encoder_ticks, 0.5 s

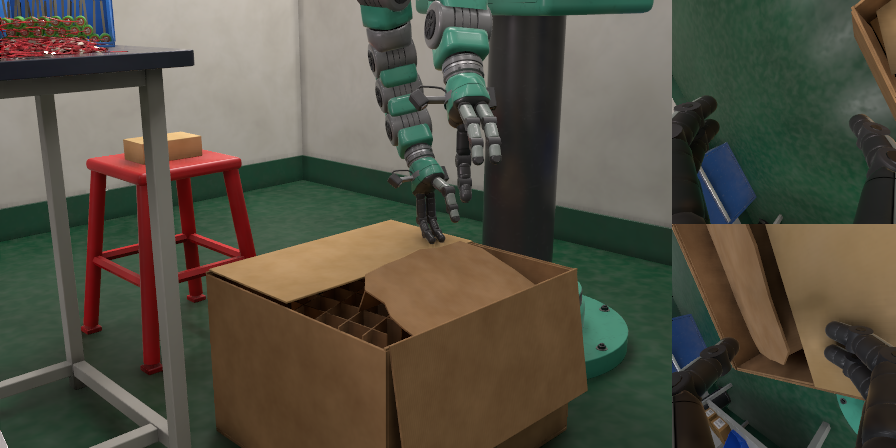R joints -62 33 20 25 121 18 -16, 319 224 381, -3 65 -76, 2 -76 -65, 77, tips 0 -49 146, 12 44 146, -12 45 146. L joints 26 21 11 29 36 -14 -10, 485 627 581, 16 55 -82, -23 -79 -58, 119, tips 0 69 146, 12 -66 147, -12 -68 147. Camera 1035 1578 815, -33 -91 -27, -94 34 -2
1344,2423,2272,2331,3428,2249,1863,77,0,-49,146,12,44,146,-12,45,146,2342,2291,2173,2381,2459,1887,1931,119,0,69,146,12,-66,147,-12,-68,147

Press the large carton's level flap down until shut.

1349,2414,2284,2338,3418,2245,1840,82,0,-48,146,12,51,146,-12,50,147,2343,2291,2173,2381,2459,1887,1931,119,0,69,146,12,-67,147,-12,-67,147
